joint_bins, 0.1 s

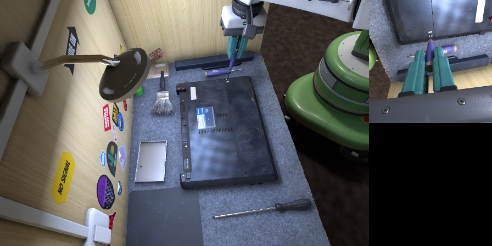R joints -11 96 99 108 -88 -74 34, 650 -310 899, 7 -10 -99, 74 -66 12, 13. Torso joints 347. Camera 1089 -46 1353, -34 -42 -84, -65 75 -11

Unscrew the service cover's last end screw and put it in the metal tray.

128 127 127 129 129 127 82 10 128
